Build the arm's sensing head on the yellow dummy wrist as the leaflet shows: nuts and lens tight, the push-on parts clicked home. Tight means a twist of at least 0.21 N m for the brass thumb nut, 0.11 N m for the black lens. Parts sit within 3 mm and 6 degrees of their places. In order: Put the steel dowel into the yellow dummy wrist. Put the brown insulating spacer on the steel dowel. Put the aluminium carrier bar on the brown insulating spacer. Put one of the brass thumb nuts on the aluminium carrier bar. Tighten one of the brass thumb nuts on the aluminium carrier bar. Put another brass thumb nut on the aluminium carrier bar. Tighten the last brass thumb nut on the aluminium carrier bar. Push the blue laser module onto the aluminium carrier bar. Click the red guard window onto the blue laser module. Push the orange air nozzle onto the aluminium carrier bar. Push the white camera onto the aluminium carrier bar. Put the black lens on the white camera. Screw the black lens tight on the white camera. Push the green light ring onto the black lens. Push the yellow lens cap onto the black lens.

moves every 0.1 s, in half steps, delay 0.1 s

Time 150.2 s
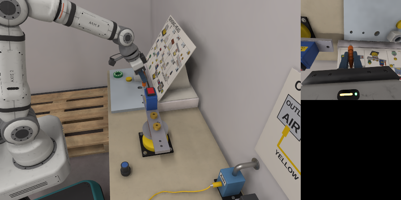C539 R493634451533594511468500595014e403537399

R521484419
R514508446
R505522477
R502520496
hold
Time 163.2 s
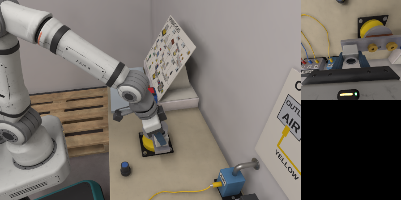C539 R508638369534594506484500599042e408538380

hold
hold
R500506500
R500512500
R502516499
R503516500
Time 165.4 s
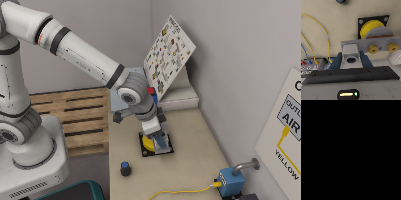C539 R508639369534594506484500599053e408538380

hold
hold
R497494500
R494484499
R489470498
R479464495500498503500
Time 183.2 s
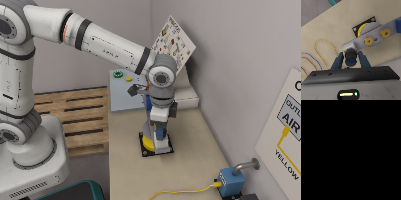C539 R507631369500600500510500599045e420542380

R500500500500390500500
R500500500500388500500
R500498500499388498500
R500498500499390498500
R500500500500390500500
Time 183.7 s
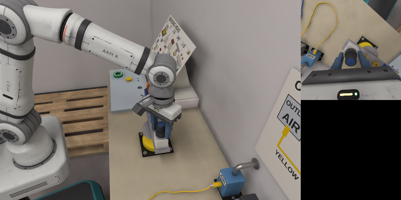C539 R507631369500600500413500550045e420542380

R500500500500388500500
R499500498500388500500
R499500498500390500500
R500500500500390500500
R500500500500388500500
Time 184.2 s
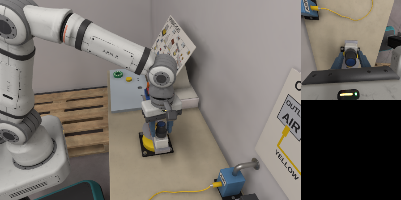C539 R507631369500600500409500459045e420542380

R500500500499388498500
R500500500500398500500
R500498500500436500500
R500500500
R500500500500496500500
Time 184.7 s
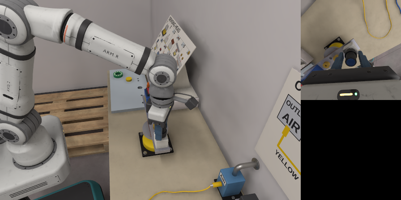C539 R507631369500600500467500406045e420542380

R500500500500500500460
R500500500500500500460
R498498501500500500460
R500498500500500500460
R500500500
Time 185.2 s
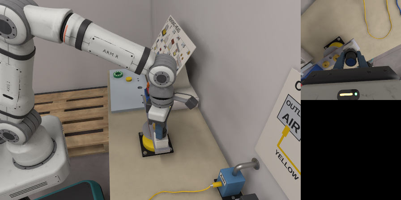C539 R507631369500600500467500406035e420542380

hold
R500500500500508500500
R500500500500548500500
R500502500500588500500
R500504500500608500500
R500506500500610500500
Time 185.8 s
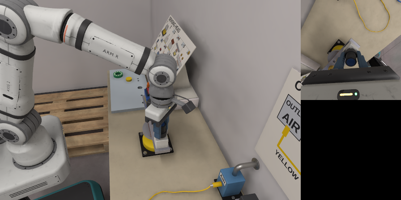C539 R507631369500600500437500422035e420542380

R500506500500610500500
R500506500500612500500
R500506500500612500500
R500506500500612500500
R500506500500610500500
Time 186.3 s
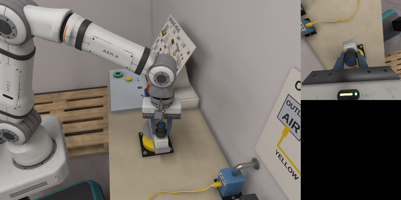C539 R507631369500600500403500526035e420542380

R500506500500610500500
R500506500500612500500
R500506500500612500500
R500506500500610500500
R500506500500610500500
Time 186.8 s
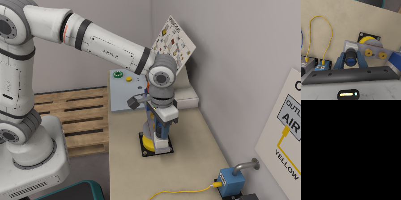C539 R507631369500600500464500593035e420542380

R500506500500612500500
R500506500500612500500
R500506500500610500500
R500506500500610500500
R500506500500612500500
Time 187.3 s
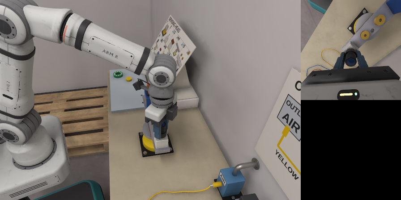C539 R507631369500600500563500578035e420542380

R500506500500612500500
R500506500500612500500
R500506500500610500500
R500506500500610500500
R500506500500612500500
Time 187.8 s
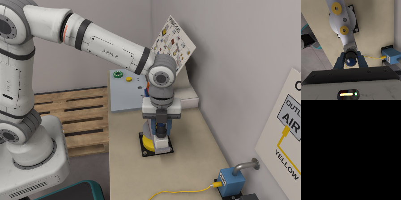C539 R507631369500600500599500485035e420542380

R500504500500612500500
R500504500500610500500
R500502500500610500500
R500500500500604500510
R500500500500566500500
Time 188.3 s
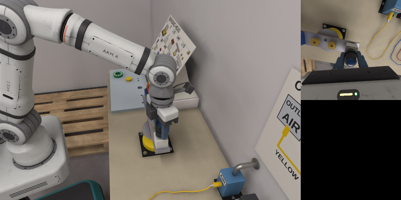C539 R507631369500600500536500407035e420542380

hold
R500498500
hold
hold
hold
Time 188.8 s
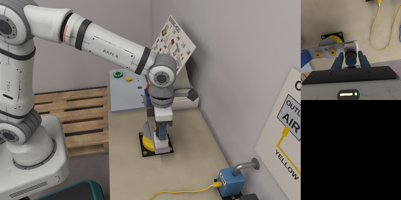C539 R507631369500600500508500400045e420542380

hold
R500500500500454500500
R500500500500408500500
R500500500500390500500
R500500500500390500500
R500500500500390500500
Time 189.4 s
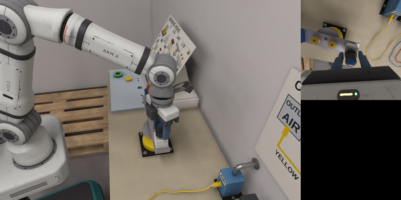C539 R507631369500600500559500419045e420542380

R500500500500388500500
R500500500500388500500
R499500498500390500500
R499500498501390502500
R498500501501388502500
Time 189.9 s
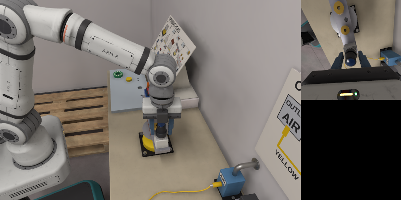C539 R507631369500600500598500521045e420542380

R501500502500388500500
R500500500500390500500
R500500500500390500500
R500500500500388500500
R500498500500388500500
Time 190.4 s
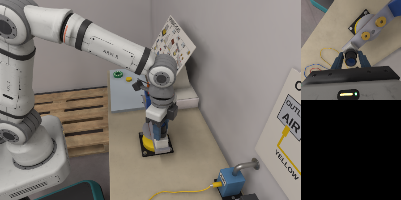C539 R507631369500600500541500591045e420542380

R500500500500390500500
R500500500500390500500
R500500500500388500500
R500500500500388500500
R499500498500390500500
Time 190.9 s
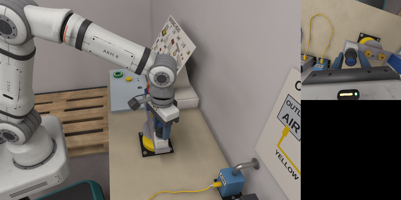C539 R507631369500600500433500574045e420542380

R500500500500390500500
R500498500500388500500
R500500500500388500500
R500500500500390500500
R500500500500390500500
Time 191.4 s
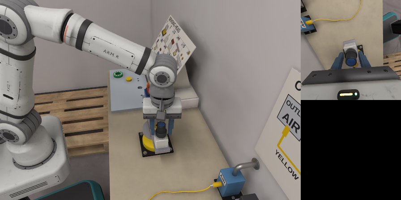C539 R507631369500600500401499489045e420542380

R500500500502388499500
R500500500502388499500
R499498498500398500500
R498498501500436500500
hold
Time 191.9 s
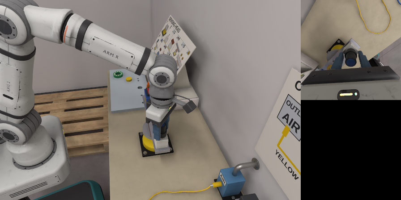C539 R507631369500600500463500407045e420542380

R500500500500496500500
R500500500500500500460
R500500500500500500460
R500500500499500498460
R499500498500500500460
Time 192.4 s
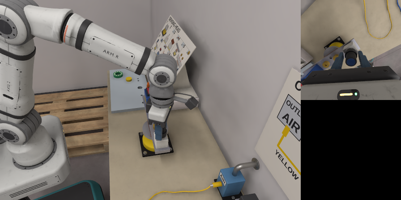C539 R507631369500600500467500406036e420542380

R500500500
hold
R500500500500508500500
R500502500500546500500
R500504500500588500500
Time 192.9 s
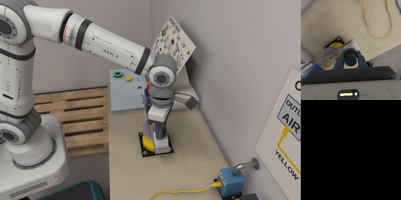C539 R507631369500600500461500408035e420542380

R500504500500608500500
R500506500500610500500
R500506500500610500500
R500508500500610500500
R500508500500612500500
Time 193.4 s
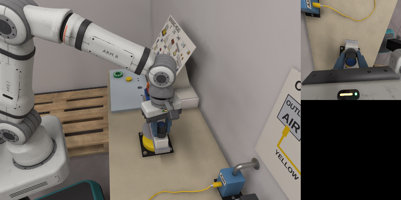C539 R507631369500600500404500473035e420542380

R500508500500612500500
R500508500500610500500
R500508500500610500500
R500508500500610500500
R500508500500610500500
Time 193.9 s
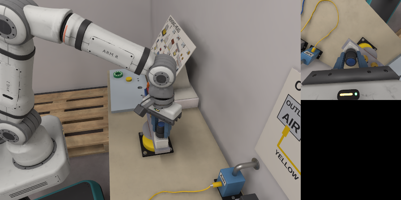C539 R507631369500600500435500576035e420542380

R500508500500612500500
R500508500500612500500
R500508500500610500500
R500508500500610500500
R500508500500612500500
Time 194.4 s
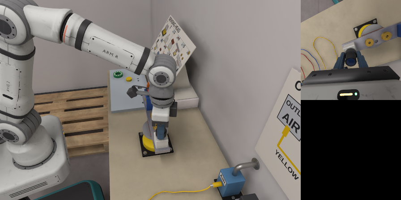C539 R507631369500600500523500597035e420542380

R500506500500608500500
R498504501501592502500
R498502501500574500500
R500500500500552500500
R500498500500534500500
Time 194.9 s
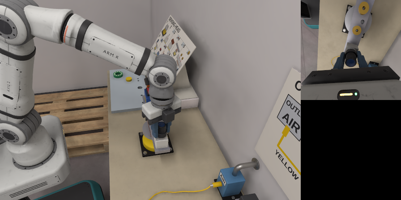C539 R507631369500600500589500546036e420542380

R499498498500520500500
hold
R500498500
hold
R500498500500502500511
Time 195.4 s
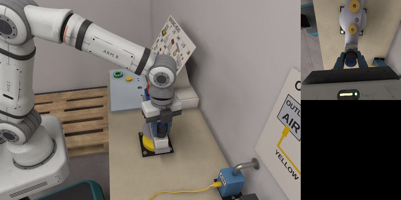C539 R507631369500600500595500533035e420542380

R499496498
hold
R500498500
hold
hold
hold
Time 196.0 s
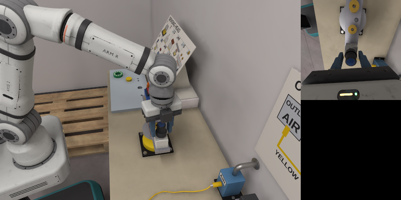C539 R507631369500600500595500532046e420542380

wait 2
R500492500
R500482500
R500468500
R498454504500498497526
R490438524501488492500
R480428551500478486500
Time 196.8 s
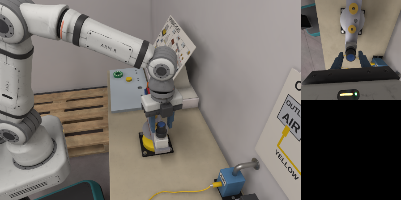C539 R507624369501600500595499532046e418541381

R469442581499470481500
R462466603499464478500
R458488610499460478500
R457500613497456478500
R457510613497454478500
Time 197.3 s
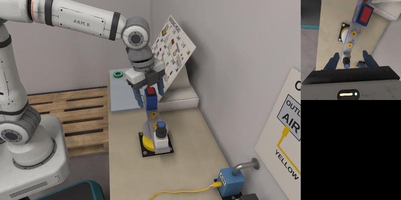C539 R497612394520598502577483561072e393535387

R457516613496452481500
R456520612494448485500
R455524613493446490500
R455528613495444496500
R455530613496444498500
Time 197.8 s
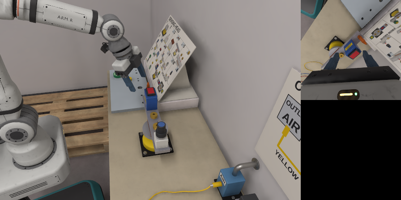C539 R486617422531595508542478588072e384534386

R455534613495442496500
R452536612495442496500
R455538613495442496500
R456540612495444496500
R455544610497444495500
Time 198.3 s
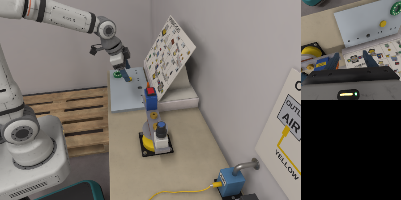C539 R472626455527594520485484598072e390535392

R457546609497444495500
R457546609497446495500
R458548610497448495500
R458552608497452495500
R460554606498454494500
